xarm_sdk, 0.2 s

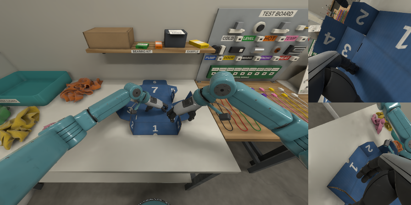R 467 -123 905, 17 -11 -98, 4 99 -10, 62, tips 16 7 125, 21 84 125, 4 84 125. L 600 -10 814, 32 -1 -95, 1 100 -1, 96, tips 14 11 123, 19 -104 125, 4 -104 125. Base. Head 0 44. Camera 180 1 1287, 72 0 -69, 0 -100 0
right.set_servo_cartesian([467.3, -122.6, 904.5, -173.9, 10.2, 178.6])
right.set_gripper_position(549)
right.move_thumb(15.5, 7.1, 124.5)
right.move_index(20.8, 84.0, 125.4)
right.move_middle(4.3, 84.2, 125.4)
left.set_servo_cartesian([600.4, -10.0, 813.8, -179.3, 18.7, 179.9])
left.set_gripper_position(850)
left.move_thumb(13.7, 10.7, 123.3)
left.move_index(18.5, -104.1, 124.6)
left.move_middle(4.0, -103.6, 125.0)
base.move(0.0, 0.0, 0.0)
head.move(0.0, 44.0)

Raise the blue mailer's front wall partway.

right.set_servo_cartesian([469.3, -123.6, 900.5, -174.0, 10.1, 178.6])
right.set_gripper_position(485)
right.move_thumb(15.5, 11.1, 124.5)
right.move_index(20.8, 80.6, 125.3)
right.move_middle(4.3, 80.8, 125.4)
left.set_servo_cartesian([600.6, -7.6, 794.0, -182.6, 18.0, 179.2])
left.move_thumb(16.7, 9.7, 123.3)
left.move_index(24.5, -102.1, 125.6)
left.move_middle(3.9, -103.3, 125.1)
base.move(0.0, 0.1, 0.0)
head.move(0.1, 44.0)
